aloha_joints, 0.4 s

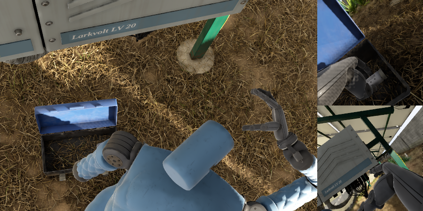R joints 104 39 -20 137 -102 56 -72, 451 -51 1073, -19 98 -11, 92 21 32, 96, tips 17 -13 122, 29 106 123, 6 107 125, -18 107 121. L joints 8 21 -29 58 -44 -29 111, 307 341 77, -12 -9 -99, -79 -60 15, 22, tips 17 -28 123, 25 -67 125, 6 -67 125, -14 -66 121. Torso joints 15. Camera -98 202 2145, 36 1 -93, 45 -88 17
[0.132, 0.361, -0.498, 1.017, -0.773, -0.499, 1.933, 0.23, 0.017, -0.028, 0.123, 0.025, -0.067, 0.125, 0.006, -0.067, 0.125, -0.014, -0.066, 0.121, 1.808, 0.685, -0.342, 2.399, -1.783, 0.981, -1.257, 1.00, 0.017, -0.013, 0.122, 0.029, 0.106, 0.123, 0.006, 0.107, 0.125, -0.018, 0.107, 0.121, 0.015]

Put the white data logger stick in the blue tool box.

[0.313, 0.236, -0.467, 0.578, -1.073, -0.293, 2.182, 0.08, 0.024, -0.072, 0.099, 0.023, -0.038, 0.113, 0.006, -0.050, 0.118, -0.013, -0.059, 0.119, 1.808, 0.685, -0.342, 2.399, -1.783, 0.980, -1.257, 1.00, 0.017, -0.013, 0.122, 0.029, 0.106, 0.124, 0.006, 0.107, 0.125, -0.018, 0.107, 0.121, 0.015]
